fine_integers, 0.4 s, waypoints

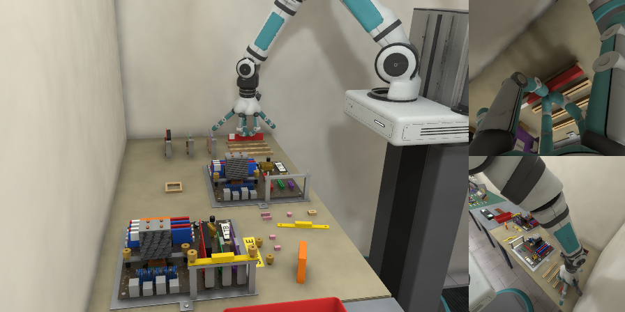R 452 -283 834, 0 -6 -100, 2 100 -6, 6, tips 0 -10 133, 112 -37 130, 7 9 134, -7 9 134, -113 -37 129. Base. Camera 761 1122 1332, -17 -91 -38, -98 18 1
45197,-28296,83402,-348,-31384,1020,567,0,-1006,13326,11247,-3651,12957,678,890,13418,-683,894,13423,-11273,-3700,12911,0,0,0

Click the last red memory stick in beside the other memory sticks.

45206,-28322,83301,-345,-31383,1017,0,0,-606,12926,10429,-3427,13666,281,460,12938,-290,465,12940,-10499,-3425,13588,-4,-6,-2
